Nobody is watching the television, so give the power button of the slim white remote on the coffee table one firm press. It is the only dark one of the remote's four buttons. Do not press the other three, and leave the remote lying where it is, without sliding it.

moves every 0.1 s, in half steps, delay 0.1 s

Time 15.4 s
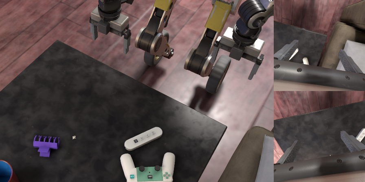C553 R491712458500600500587500451110e464654525 L585701426500600500588500452110e638601446

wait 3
R500498500e498504499 Le504504502
Re498508499 L500498500e506508505
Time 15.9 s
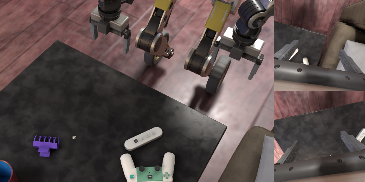C553 R491712458500600500587500451110e464654525 L585701426500600500588500452110e639602446

Re496512498 Le508510506
Re496512498 Le508512506
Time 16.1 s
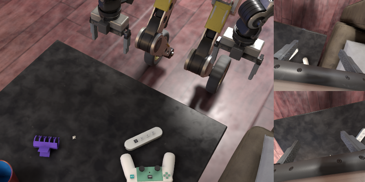C553 R491712458500600500587500451110e463655525 L585701426500600500588500452110e639603447

Re496514498 Le510516507
Re496516498 Le509518509
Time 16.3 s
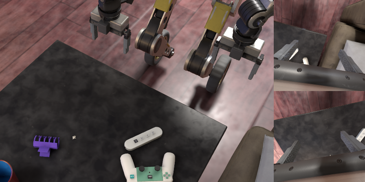C553 R491712458500600500587500451110e463657525 L585701426500600500588500452110e640605447

Re496518498 Le511518510
Re496520498 Le511520510
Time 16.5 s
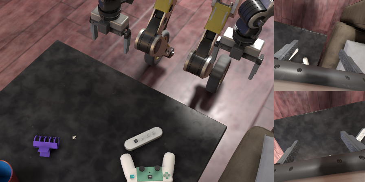C553 R491712458500600500587500451110e463659525 L585701426500600500588500452110e641607448

Re497520496 Le511524513
Re496522495 Le511526513
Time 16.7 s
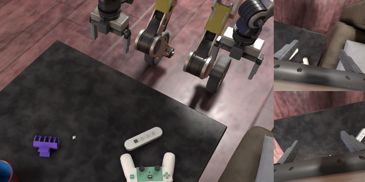C553 R491712458500600500587500451110e462661524 L585701426500600500588500452110e643609450

Re497522496 Le511528513
Re497522496 Le510528512
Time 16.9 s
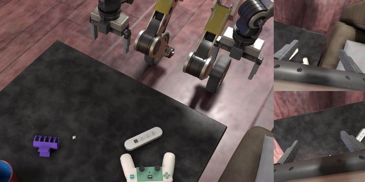C553 R491712458500600500587500451110e462663524 L585701426500600500588500452110e644612451

Re497524496 Le510528512
Re498522495 Le510528512
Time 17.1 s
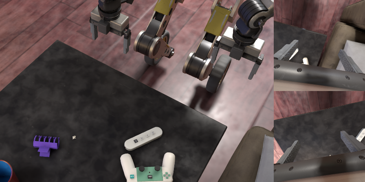C553 R491712458500600500587500451110e461666524 L585701427500600500588500452110e645615452

Re498522495 Le508528511
Re500522496 Le508528511
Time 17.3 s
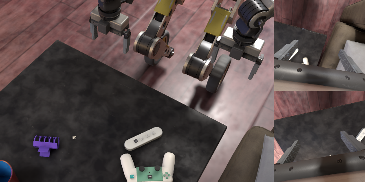C553 R491712458500600500587500451110e461667523 L585701427500600500588500452110e646617453

Re500520496 Le506528510
Re500520496 Le505528512
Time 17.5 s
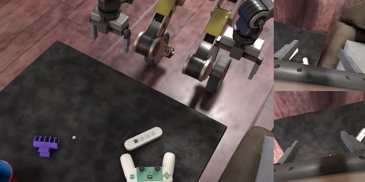C553 R491712458500600500587500451110e461670523 L585701427500600500588500452110e647621455

Re501522494 Le505530512
Re501524494 Le505530512
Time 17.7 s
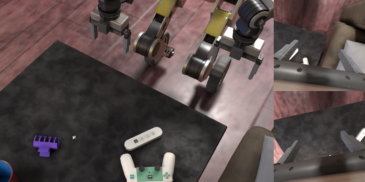C553 R491712458500600500587500451110e461673522 L585701427500600500588500452110e647625456

Re501522494 Le503530511
Re503522495 Le503532511
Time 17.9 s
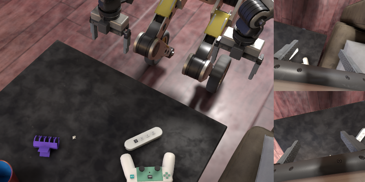C553 R491712458500600500587500451110e461674522 L585701426500600500588500452110e648626457

Re503522495 Le502532510
Re503520495 Le502528510
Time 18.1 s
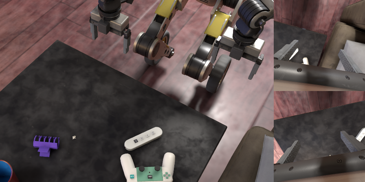C553 R491712458500600500587500451110e462678521 L585701426500600500588500452110e648631458

Re503516495 Le501524507
Re502514496 L500502500e500520504
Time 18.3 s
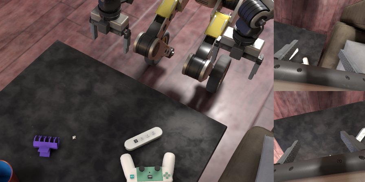C553 R491712458500600500587500451110e462679520 L585701427500600500588500452110e648634459

R500502500e502510496 Le500516504
Re501508498
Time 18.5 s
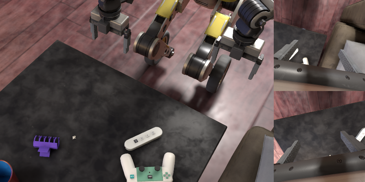C553 R491712458500600500587500451110e462680520 L585701426500600500588500452110e648635459

hold
Re501506498 Le499508502
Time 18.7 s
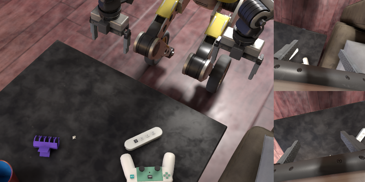C553 R491712458500600500587500451110e462681520 L585701426500600500588500452110e648637460

hold
hold
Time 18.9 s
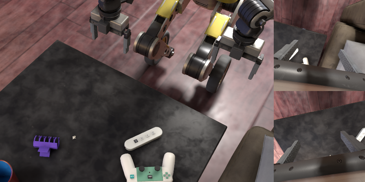C553 R491712458500600500587500451110e462681520 L585701427500600500588500452110e648637460

hold
hold
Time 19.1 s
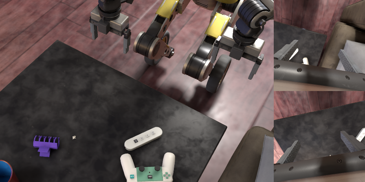C553 R491712458500600500587500451110e462682520 L585701427500600500588500452110e648637460

R504506488495498502460
R509508473489494503460e504492493
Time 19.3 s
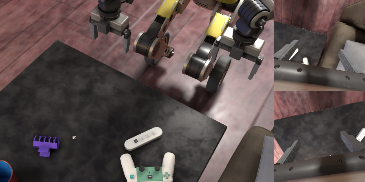C553 R492712458500600498587500451105e463682519 L585701426500600500588500452110e648637460

R517514450481490506460e511488488
R523518429473486509460e517494480
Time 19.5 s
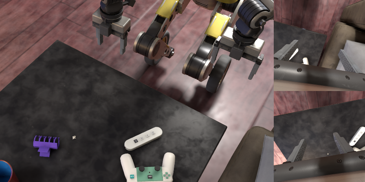C553 R493713453498600492589499455068e464680518 L585701427500600500588500452110e648637460

R531526410470484510460
R536528399468484510463
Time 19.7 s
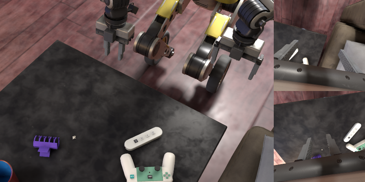C553 R495715446495599484591498459028e465680517 L585701426500600500588500452110e648638460

R538532396466484509500
R536532395466482509500
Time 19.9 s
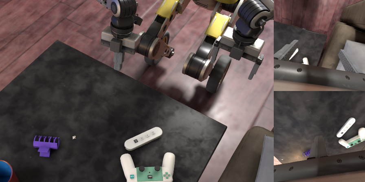C553 R499719435493596472593497464000e469682513 L585701426500600500588500452110e648638460

R535534397468482510500
R537536398468484510500
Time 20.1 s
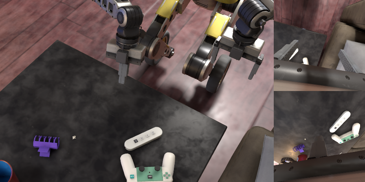C553 R504723421492590458596496473000e476685507 L585701426500600500588500452110e648638460

R538538400466484509500
R537542402466484509500
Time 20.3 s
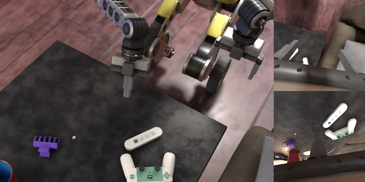C553 R508727410491584447598497479000e481687503 L585701426500600500588500452110e648638460

R534546412469486509500
R530548423473488509500
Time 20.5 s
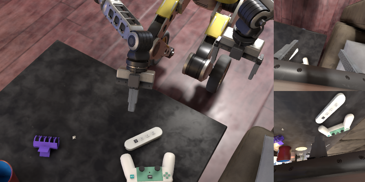C553 R512732400492578438599498485000e487691501 L585701426500600500588500452110e648638460

R520546443483492507500
R513542462492496503500
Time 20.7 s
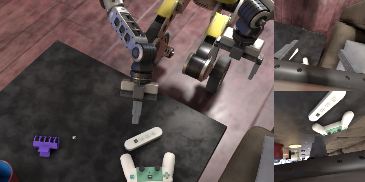C553 R514737394492573432599500488000e493694498 L585701426500600500588500452110e648638460

R506532480
R504524493
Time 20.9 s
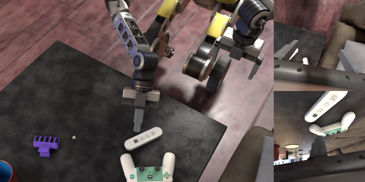C553 R515740391492572431599500489000e496695497 L585701426500600500588500452110e648638460

R501512498
hold
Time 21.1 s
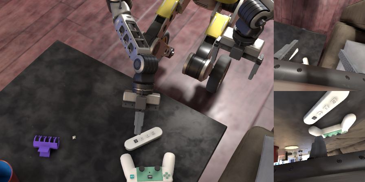C553 R515742391492572431599500489000e497696497 L585701426500600500588500452110e648638460

hold
R499516502
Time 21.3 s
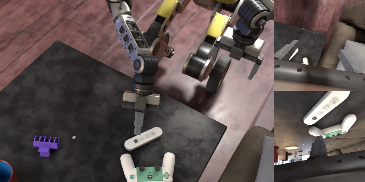C553 R515742391492572431599500489000e497696497 L585701426500600500588500452110e648638460

R496534503
R496548503
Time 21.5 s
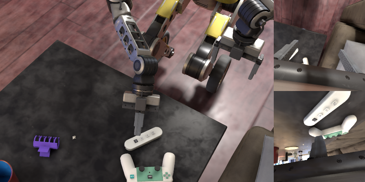C553 R515745391492572431599500489000e497698497 L585701426500600500588500452110e648638460

R496548503
R499540502
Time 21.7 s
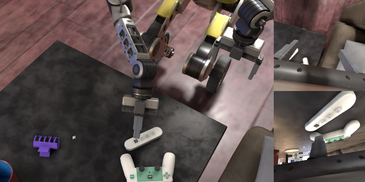C553 R515749392492572431599500489000e498699498 L585701426500600500588500452110e648638460

R500530500
R500522500
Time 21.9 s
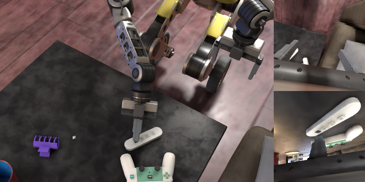C553 R515753392492572431599500489000e499701498 L585701426500600500588500452110e648638460

R499518502
R499514502
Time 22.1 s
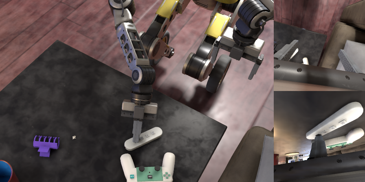C553 R515755392492572431599500489000e500702498 L585701427500600500588500452110e648638460

R501514503
hold
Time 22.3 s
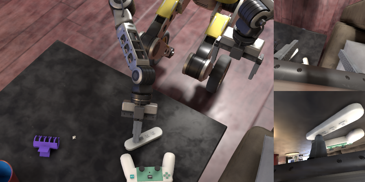C553 R515755392492572431599500489000e500702498 L585701427500600500588500452110e648638460

hold
R499506502
R500496500
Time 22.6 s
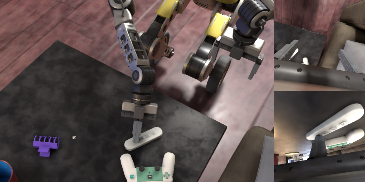C553 R515755392492571430599500489000e500703498 L585701427500600500588500452110e648638460

R500478500
R500456500
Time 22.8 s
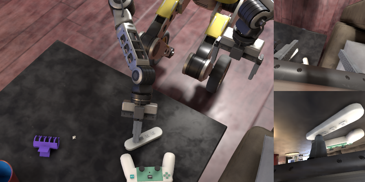C553 R515755392492572431599500489000e500702498 L585701426500600500588500452110e648638460

R500430504
R501412512
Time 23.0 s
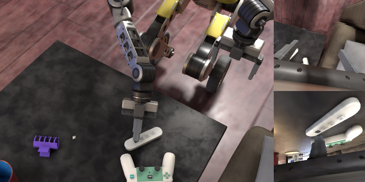C553 R515749392492572431599500489000e496698498 L585701426500600500588500452110e648638460

R501410530e446466517
R501422546e442474522
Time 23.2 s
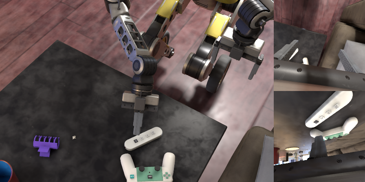C553 R515739394492572431599500489000e491694499 L585701426500600500588500452110e648638460

R500446543
R501470530
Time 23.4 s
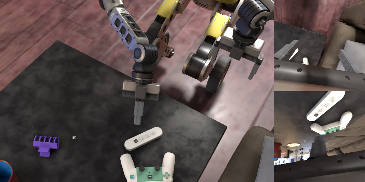C553 R515731399492572431599500489000e485692501 L585701426500600500588500452110e648637460

R502492514
R500498504
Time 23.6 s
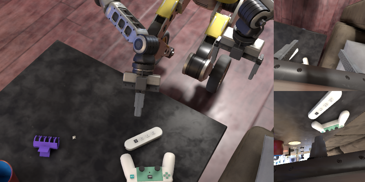C553 R515729401492572431599500489000e484691502 L585701426500600500588500452110e648637460

hold
hold
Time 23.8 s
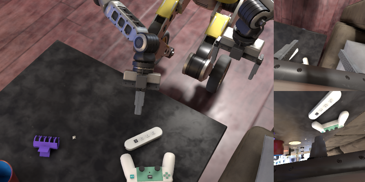C553 R515729402492572431599500489000e484691502 L585701426500600500588500452110e648637460

R500500500500500500540
R500500500500500500540
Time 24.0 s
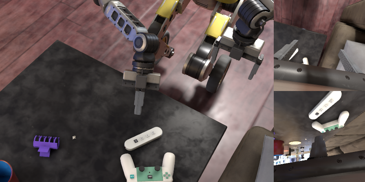C553 R515729402492572431599500489009e484691502 L585701426500600500588500452110e648637460

R500500500500500500540
R500500500500500500540
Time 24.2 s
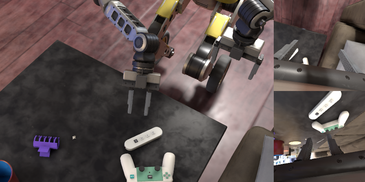C553 R515729402492572431599500489049e484691502 L585701426500600500588500452110e648637460

R500500500500500500540
R500500500500500500532
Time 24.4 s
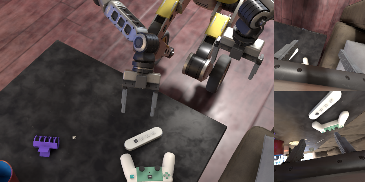C553 R515729402492572431599500489089e484691502 L585701426500600500588500452110e648637460

hold
hold
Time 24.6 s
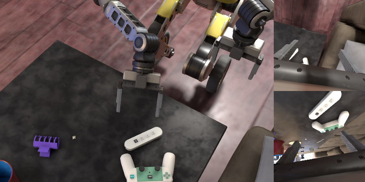C553 R515729402492572431599500489110e484691502 L585701426500600500588500452110e648637460

hold
hold
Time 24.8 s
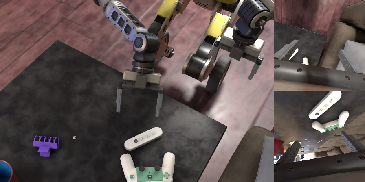C553 R515729402492572431599500489110e484691502 L585701426500600500588500452110e648637460

hold
hold
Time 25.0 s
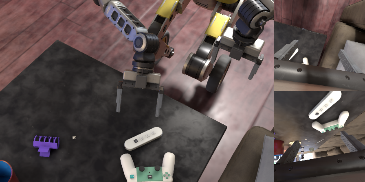C553 R515729402492572431599500489110e484691502 L585701426500600500588500452110e648637460

hold
hold
